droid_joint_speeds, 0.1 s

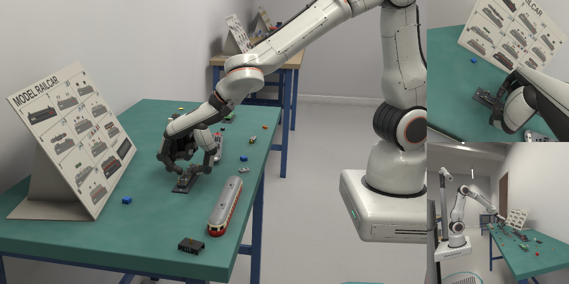R joints -18 7 117 -45 32 49, 616 140 18, 0 0 -100, 99 -16 0, 8, tips 24 44 155, 26 86 156, 9 62 97, -14 58 86, -30 57 78. Torso joints 397. Base. Camera 486 1193 485, 6 -94 -34, -100 -6 0

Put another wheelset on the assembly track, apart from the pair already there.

[0.00, -0.06, -0.04, 0.09, 0.09, -0.15, 0.96, 0.000, 0.000, 0.000, 0.000, 0.000, 0.000, 0.000, 0.000, 0.000, 0.000, 0.000, 0.000, 0.000, 0.000, 0.000, 0.000, 0.000, 0.000, 0.00]
